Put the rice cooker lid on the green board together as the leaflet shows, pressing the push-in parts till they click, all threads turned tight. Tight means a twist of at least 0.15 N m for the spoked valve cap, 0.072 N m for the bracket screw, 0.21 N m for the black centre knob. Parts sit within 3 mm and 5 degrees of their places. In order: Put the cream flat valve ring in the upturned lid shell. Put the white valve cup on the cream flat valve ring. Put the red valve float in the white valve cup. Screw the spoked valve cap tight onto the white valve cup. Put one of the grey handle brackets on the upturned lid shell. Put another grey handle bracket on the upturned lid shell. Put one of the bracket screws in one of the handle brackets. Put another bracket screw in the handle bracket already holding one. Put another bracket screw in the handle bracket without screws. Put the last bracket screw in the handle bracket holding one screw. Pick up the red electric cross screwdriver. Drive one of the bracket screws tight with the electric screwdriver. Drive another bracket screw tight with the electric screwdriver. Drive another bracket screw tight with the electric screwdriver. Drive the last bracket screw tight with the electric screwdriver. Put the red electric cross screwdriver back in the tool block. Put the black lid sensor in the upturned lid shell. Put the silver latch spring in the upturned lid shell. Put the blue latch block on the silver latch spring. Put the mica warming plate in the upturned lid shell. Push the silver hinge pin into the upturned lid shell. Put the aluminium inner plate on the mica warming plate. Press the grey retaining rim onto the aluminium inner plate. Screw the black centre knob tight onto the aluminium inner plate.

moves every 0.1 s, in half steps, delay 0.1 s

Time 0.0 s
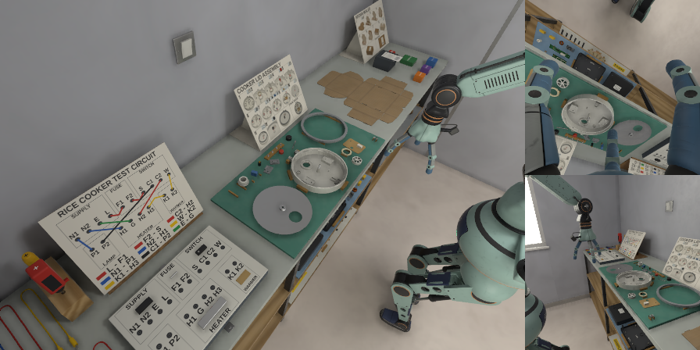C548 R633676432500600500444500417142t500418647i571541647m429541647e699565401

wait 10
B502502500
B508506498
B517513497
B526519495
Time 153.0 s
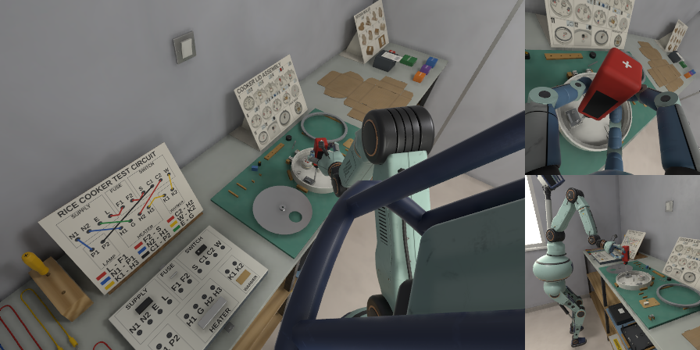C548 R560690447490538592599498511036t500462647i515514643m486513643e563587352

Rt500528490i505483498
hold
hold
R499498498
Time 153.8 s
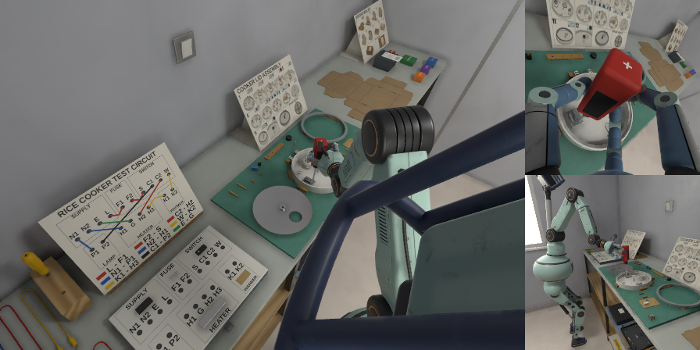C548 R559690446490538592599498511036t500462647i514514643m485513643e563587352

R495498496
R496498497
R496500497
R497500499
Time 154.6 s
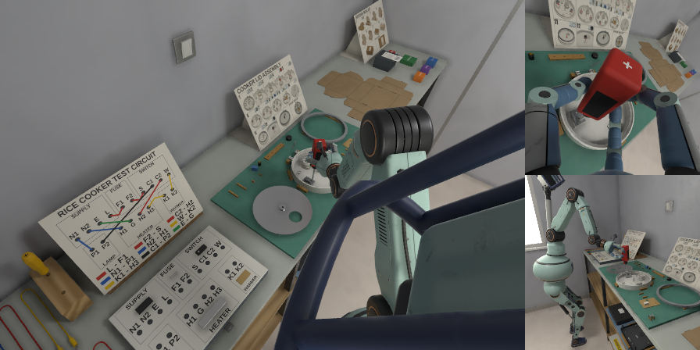C548 R558690446490538592599498511036t500462647i514514643m486513643e562587352

hold
hold
R501492497501502502500
R503486496t500526491i507485498m493486499
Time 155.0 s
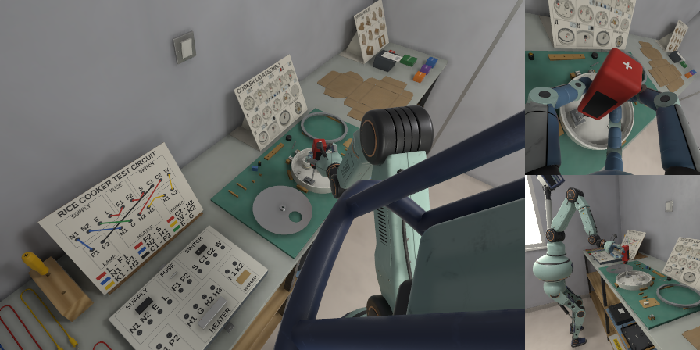C548 R558689446491537592599498511036t500462647i514514643m486513643e562587351

R498486501
R494488505501500502500
R489492510
R488500511
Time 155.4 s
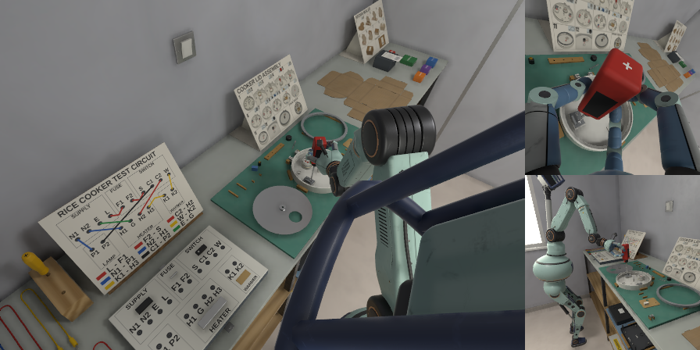C548 R557687447491537592599499510036t500462647i515514643m486513643e562586350

R490508507t500527490i506484498m494485498
R496510502
R500512500
R500512500
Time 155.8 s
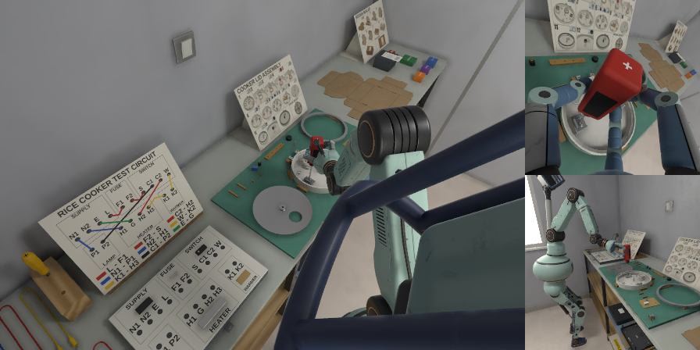C548 R556689448491537592599499510036t500462647i515514643m486513643e561588352

hold
hold
R501498497
hold
hold
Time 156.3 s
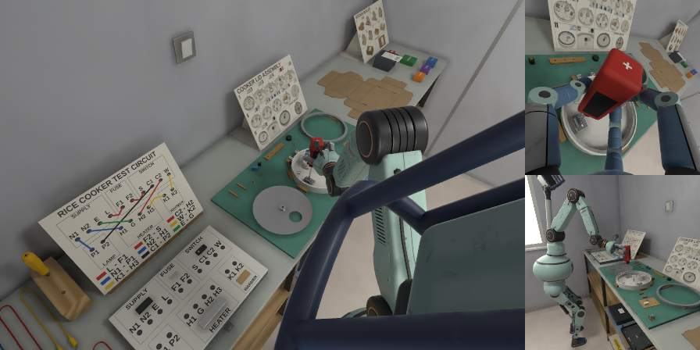C548 R556690448491537592599499510036t500462647i515514643m486513643e561588353

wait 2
R501500497
hold
R501500497
hold
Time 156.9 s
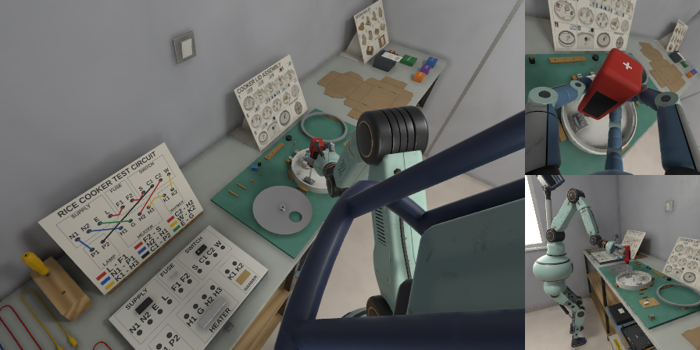C548 R556690447491537592599499510036t500462647i515514643m486513643e561588353

R501498497
R504498498
R504496498
Rt500528490i506483498m494484498
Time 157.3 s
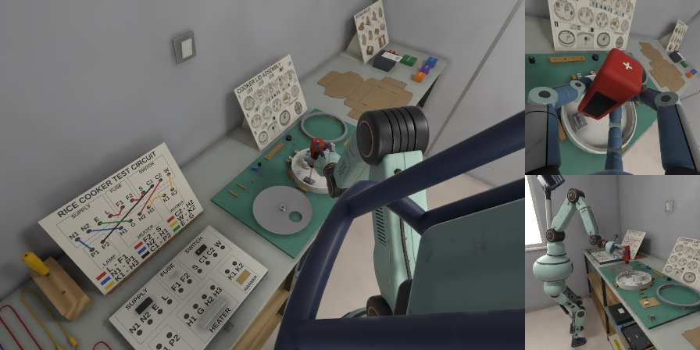C548 R557690447491537592599499510036t500462647i515514643m486513643e561588353

R502496499
R503498501
R503498501
R503496501
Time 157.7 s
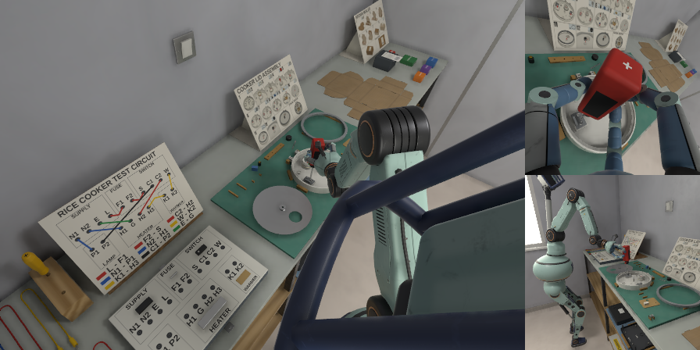C548 R557690447491537592599499510036t500462647i515514643m486513643e561588352

R502496499
R502498499
hold
hold
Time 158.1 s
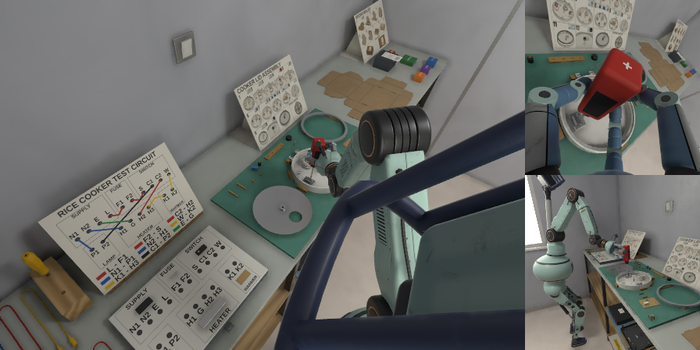C548 R557690447491537592599499510036t500462647i515514643m486513643e561588352

hold
R499488498
R502480499
R509482500
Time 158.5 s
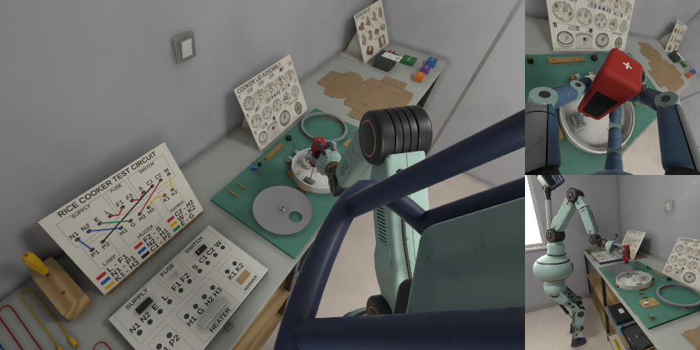C548 R558687447491537593599499510036t500462647i515514643m486513643e562586351

R513492503498500501500
R510496502
hold
hold
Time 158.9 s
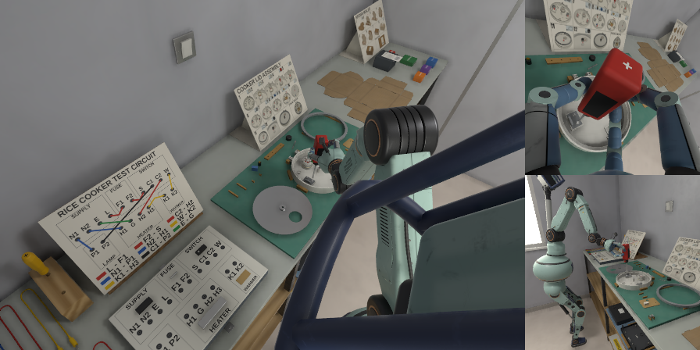C548 R559687447491538592599500510036t500462647i515514643m486513643e563585350

hold
R500506500
R500514500
R500512500
R500508500
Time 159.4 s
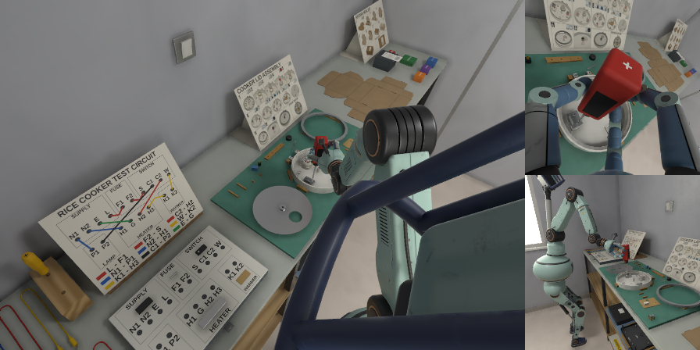C548 R559689448490538592599500510036t500462647i515514643m486513643e563587352

R500508500
R499510498
R499514498
R500518500497500499500
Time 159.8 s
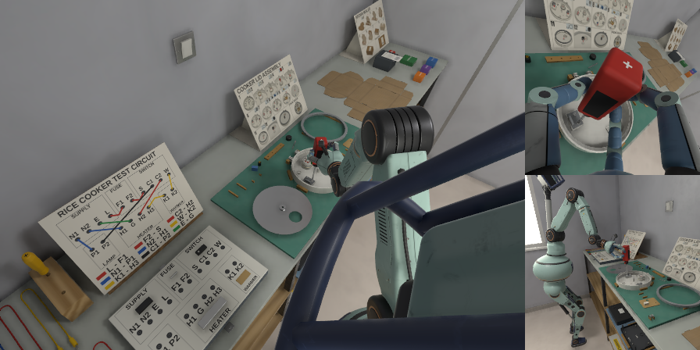C548 R559689447490537593599500510036t500462647i516514643m487513643e563588353

hold
R502516499
Rt500527491i487489492m508489493
R502516499t500528491
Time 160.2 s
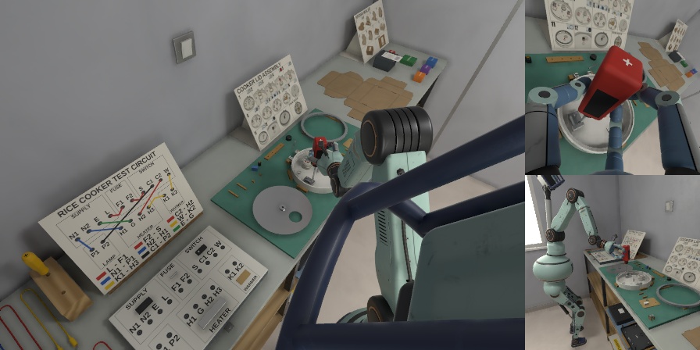C548 R559690448490537593599500511036t500462647i517513643m488513642e563588353

Ri487488492
Ri491486493m506487494
Rt500525492m505487495
R503512501t500524492i494486494
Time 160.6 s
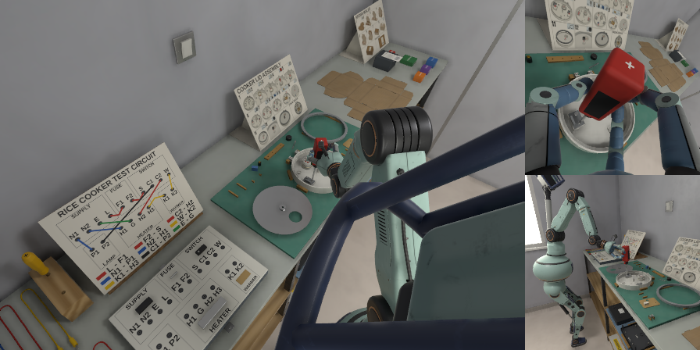C548 R559690448490537592599501511035t500463647i514516642m489515641e563588353

Rt500523493i494486495m504487496
Ri495486495m503487496
hold
R502512499i496486495
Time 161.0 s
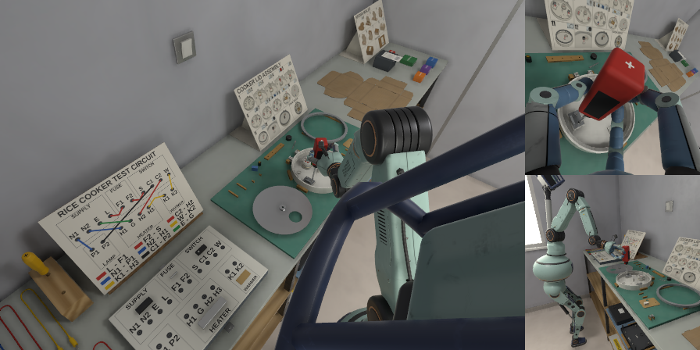C548 R559690448490537592599501511035t500463647i514516642m489515641e563588353

Rt500523493
hold
hold
R502512499
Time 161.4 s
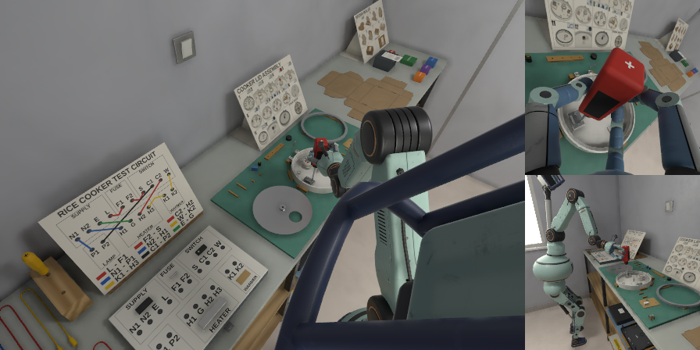C548 R559691448490537592599501511035t500463647i514515642m489515641e563588353

Ri496485495
hold
hold
hold
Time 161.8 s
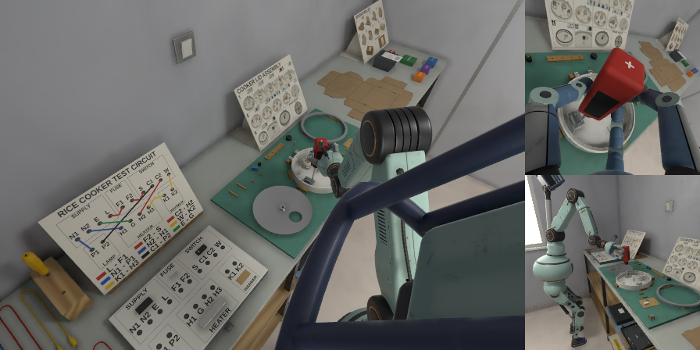C548 R559691447490537592599501511035t500463647i514515642m489515641e563588354

hold
Rt500524492i497484496m503487496
hold
hold
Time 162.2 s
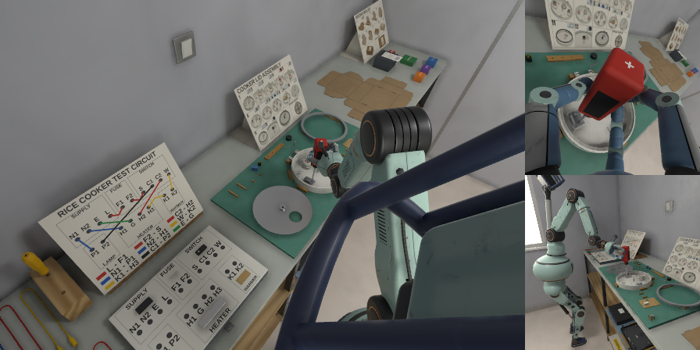C548 R559691447490537592599501511035t500463647i514515642m489515641e563588354

R502512499
hold
hold
hold
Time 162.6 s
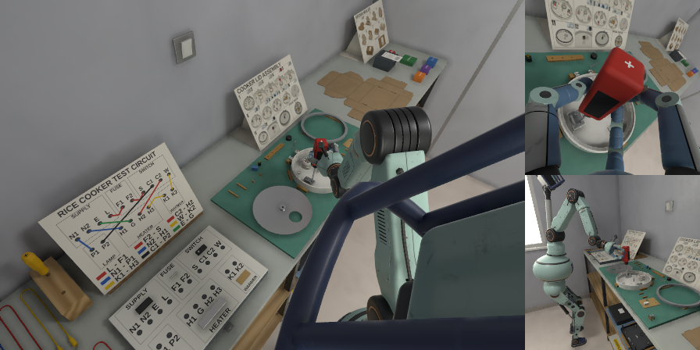C548 R559691447490537592599501511035t500463647i514515643m489515642e563589354

hold
hold
Ri498484496m502487497
hold
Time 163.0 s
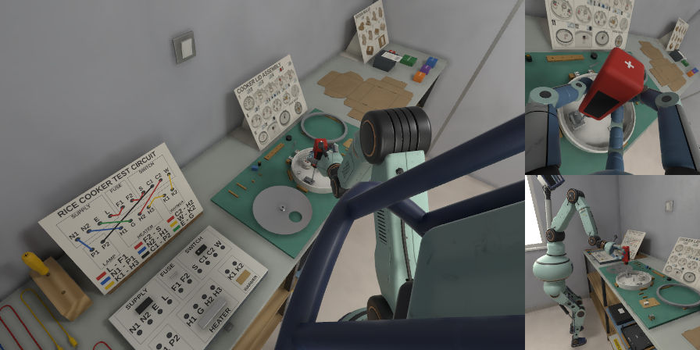C548 R559691447490537592599501511035t500463647i514515643m489515642e563589354

hold
hold
R503510501
Rt500523493i492490495m503490496
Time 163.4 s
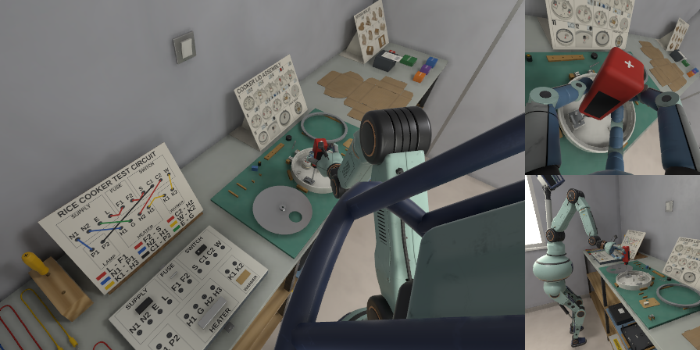C548 R559691447489537592599501511036t500463647i516515643m489515642e563589354

hold
Rt500520494i492489494m502488496
R504510500t500518495m501487496
Rt500517496i493488494m500486496
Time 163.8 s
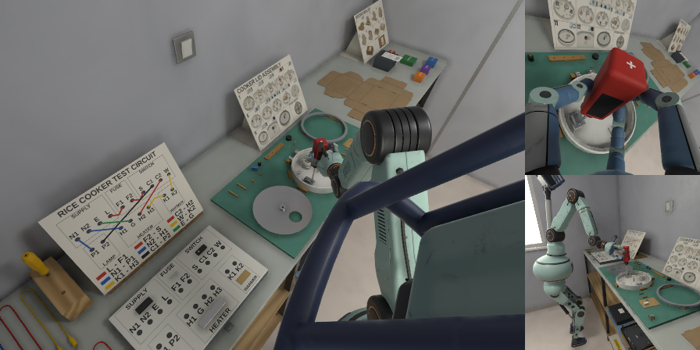C548 R559691448488537592599500513037t500465646i516517644m489518643e563589354

hold
hold
hold
hold
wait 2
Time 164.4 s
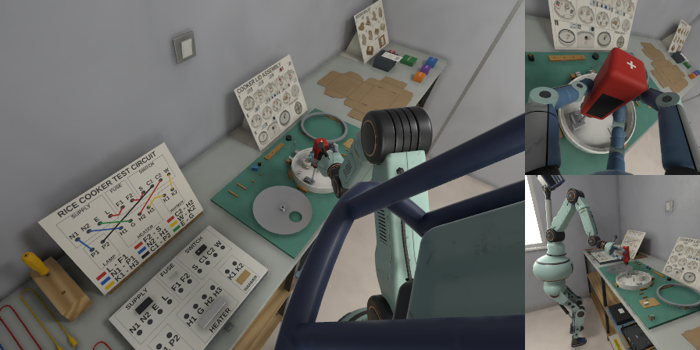C548 R559691448488537592599500513037t500465646i516517644m489518643e563589354

hold
Ri492489494
hold
Rt500516497
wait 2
R502512499
hold
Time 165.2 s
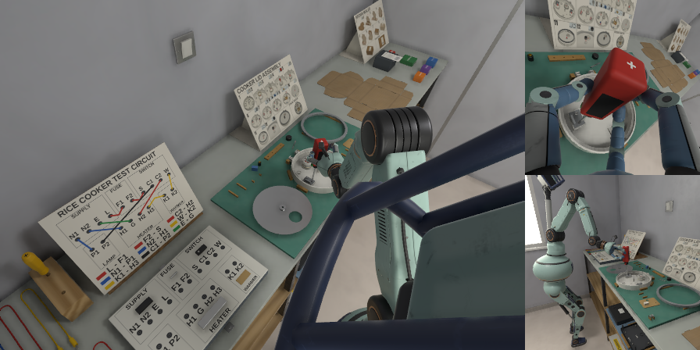C548 R559691448488537592599500513037t500465646i516517644m489518643e563589354

Ri493489494m499486496
hold
R502510499t500515497i494490495m498486497
R503508501498502496500i493489495
R503506501498500496500t500516496i492489494m500485496
R504504503497494499500
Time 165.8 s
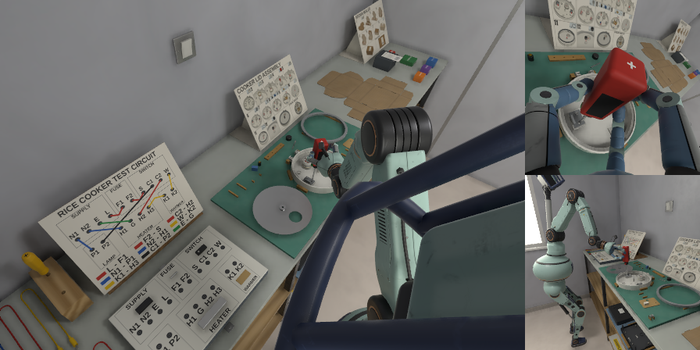C548 R559691448487537592599500514037t500464646i516517644m488517643e564589354

R504502503497488499500
R505502502499486498500t500517496i494489495
R504504503499486498500t500519495i494489495m503486495
R504502503499486498500
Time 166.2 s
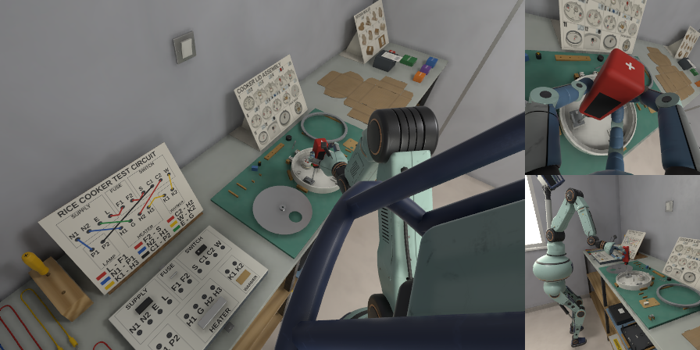C548 R559691448477538589597500525036t500463647i514516643m488515642e568589355

R503502501500488500500m503488496
R503498501502492499500t500521494m504488496
R501492502500496500500t500522494i495489496
R501486502500498500500m505488495
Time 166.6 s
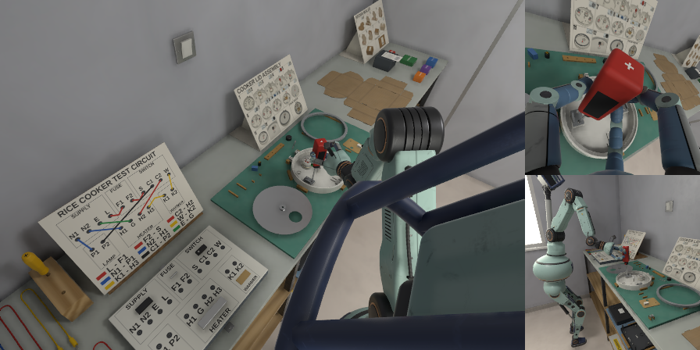C548 R559691448471538588595500532035t500463647i513516642m487515642e570589355

R500482500
R501488497t500521494i497489497
Rt500520494i498489497m504489496
R500498500i499490498m503490497
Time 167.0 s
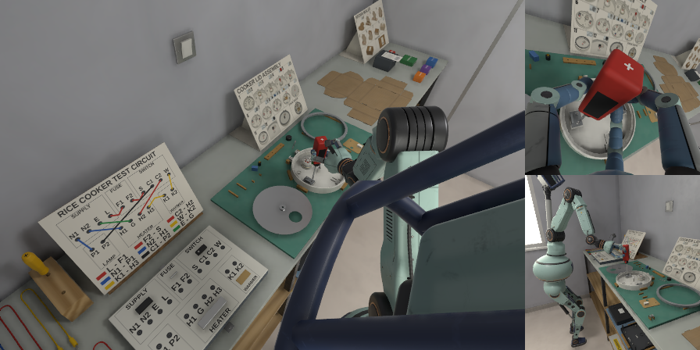C548 R560688448470538588595500532035t500463647i513516642m487515642e570587353

Rt500519494i500490498
Rm502490497
R500494500i501490498
R496490502500504500500
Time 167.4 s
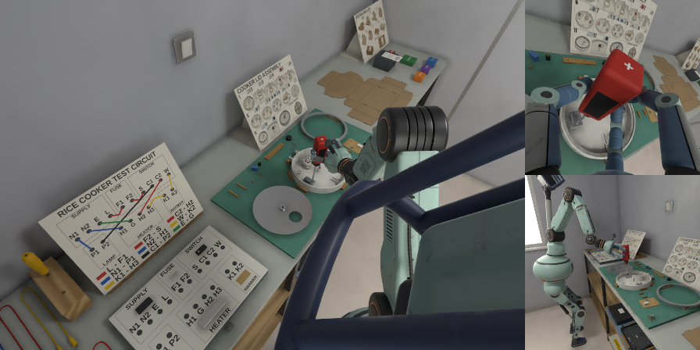C548 R559688448470538588595500532036t500463647i513516642m487515642e570587353

R493492504500508500500
R487496505499512498500t500520494i500489498m503490497
R485498506497518499500i499488498m504490497
R483498506498520501500
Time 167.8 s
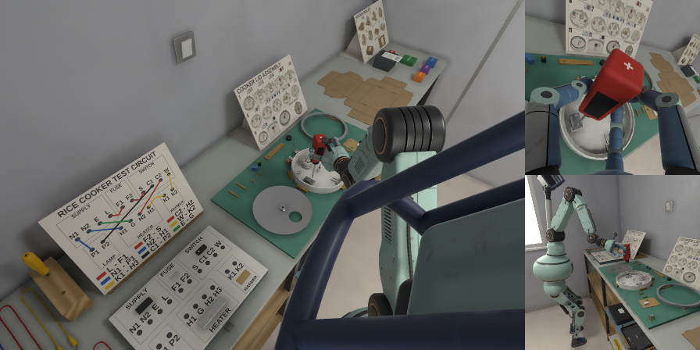C548 R557687450479539590597499523036t500463647i514516642m487515642e566586351

R483500506500518500500
R486500507502516499500
R490500503500512500500i500488497m502490497
R494498501
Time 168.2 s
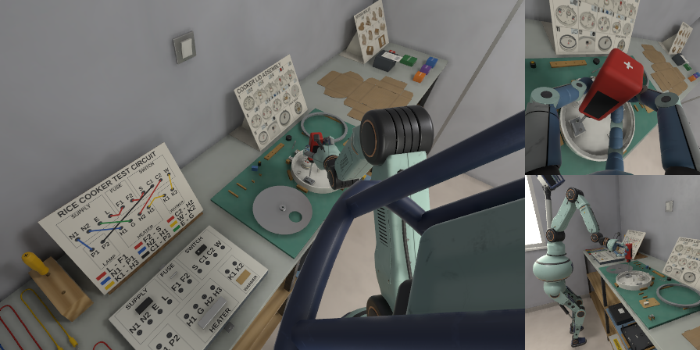C548 R554687451490539591599499511036t500463647i514515643m487515642e561586351

R498498501501502502500t500519495i501489498m501491498
hold
hold
hold
R496504502
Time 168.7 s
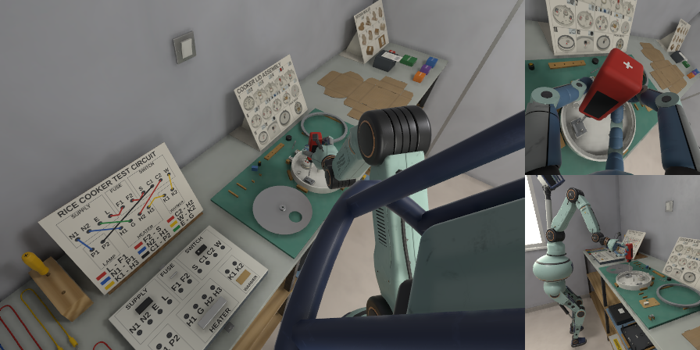C548 R555687451491539592599500510036t500463648i514515643m487515642e561587351

R493510504
R495510503i502489499m500492498
R496506502
R498508501
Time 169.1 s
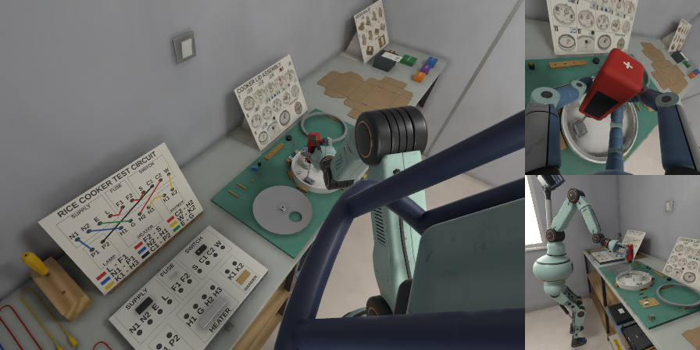C548 R553689452491539592599500510036t500463648i514515643m487515642e560588353

R500510500t499518495
R502512499
R501514497t499519494i501488498m500492499
R501514497499500498500
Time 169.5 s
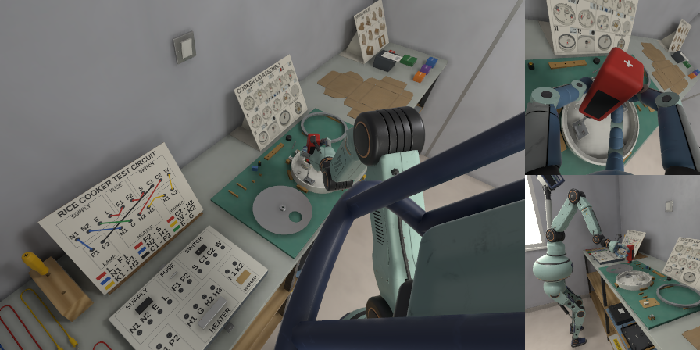C548 R553690452490538592599500510036t500463648i516515643m488515641e560589354

Rt499520494i498488497
Ri495492497m499492499
hold
hold
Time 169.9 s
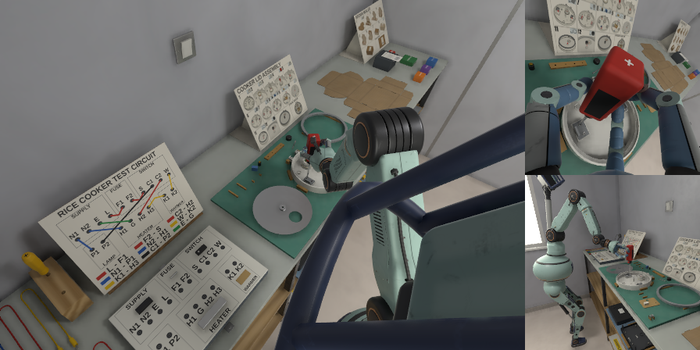C548 R553690452490537592599500510036t500463647i516516643m489515641e560590354

hold
R500512500
hold
hold
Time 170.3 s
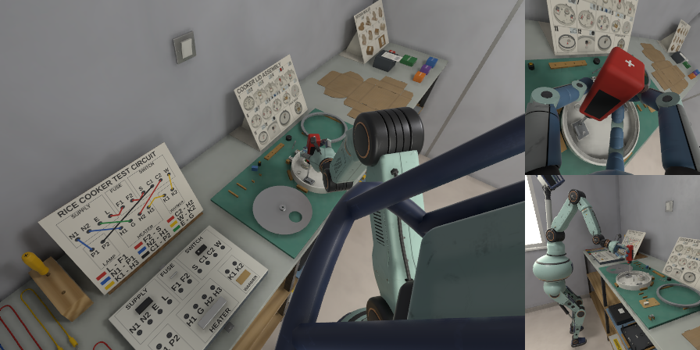C548 R553690452490537592599500510036t500463647i515516643m489516641e560590354

R502512499
hold
R502512499
hold
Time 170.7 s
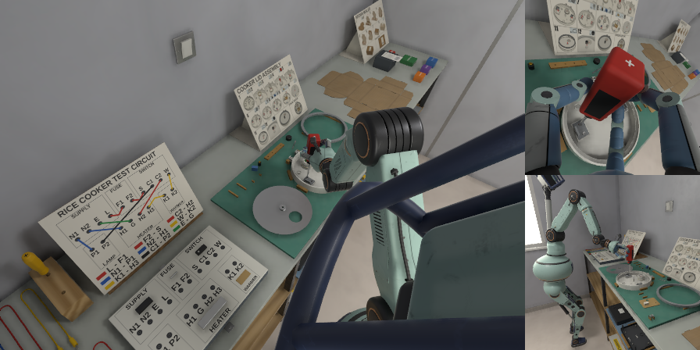C548 R553690452490537592599500510036t500463647i515516643m489516641e560590354

hold
hold
Rt500518494i497490497
hold
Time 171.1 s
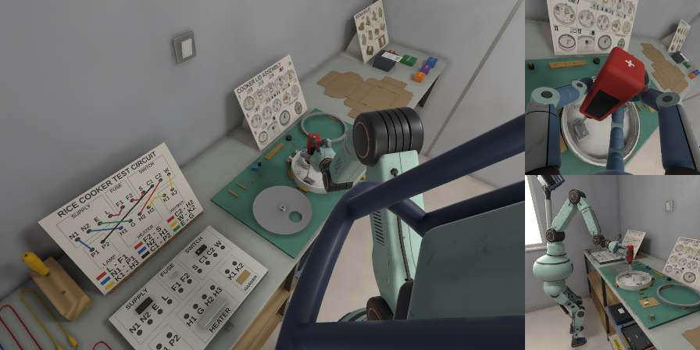C548 R553691452490537592599500510036t500463647i515516643m489516641e560590354

hold
R502512499t500519494i496490497m501490498
Rt500520494i495489496m502490498
Rt500521494i494489496
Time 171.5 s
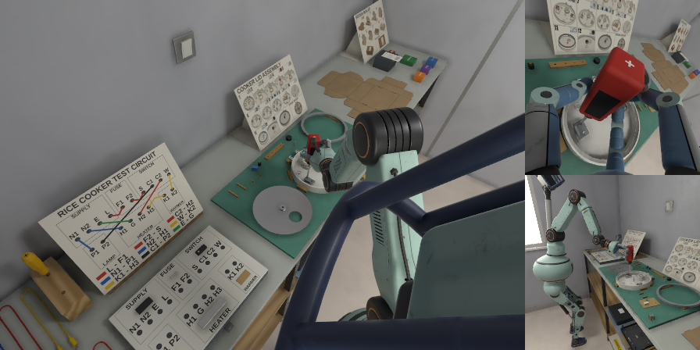C548 R553691452490538592599500510036t500464647i515516643m489516641e560590355

hold
Ri495489496m502490497
hold
hold
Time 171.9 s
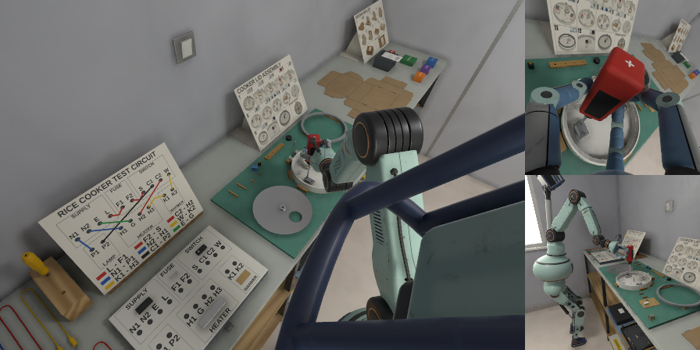C548 R553691452490538592599500510036t500464647i515516643m489516641e560590355

R500510500t500520494i496489497m501490498
hold
hold
hold
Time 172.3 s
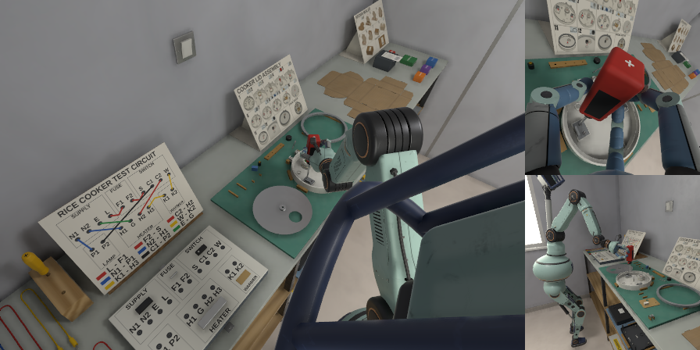C548 R553691452490538592599500510036t500463647i515516643m489516641e560590355

R502510499
hold
hold
hold
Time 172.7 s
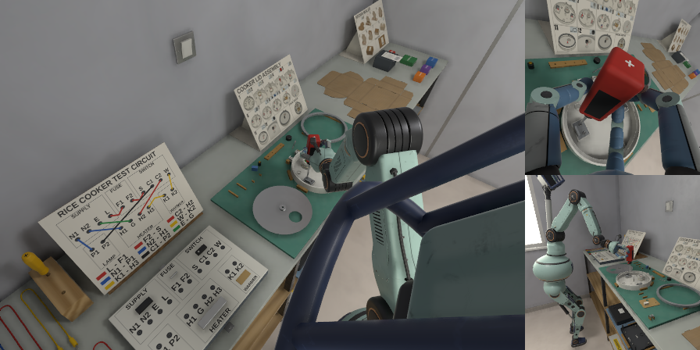C548 R553691452490538592599500510036t500463647i515516643m489516641e560590355

hold
hold
hold
R501510497
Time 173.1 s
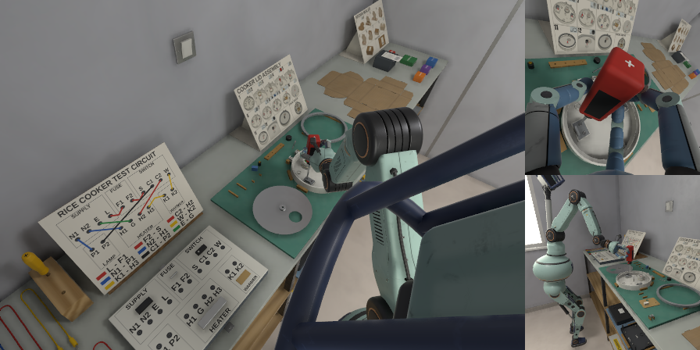C548 R553691452490538592599500510036t500463647i515516643m489516641e560590355

hold
Ri495490496m500490498
hold
Rt500516496i493488495m500487497
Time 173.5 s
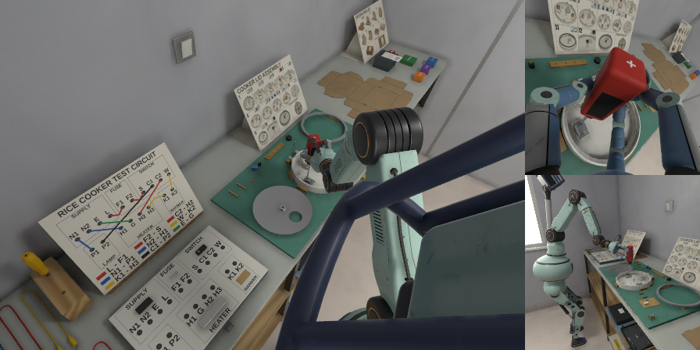C548 R553691452489538592599500512038t500467646i517518645m489520643e560590355

Rt500514497i492487494m499485497
Rm500484496
hold
hold
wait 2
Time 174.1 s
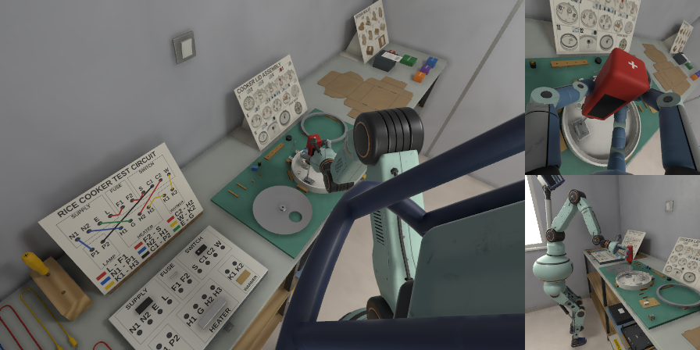C548 R553691452489538592599500512038t500466646i517518645m489519643e560590355

hold
hold
Rt500513497i492489494m499484496
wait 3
R503506501499502498500t500515497i491489494m500484496
R503504501497500499500
R503502501497494499500
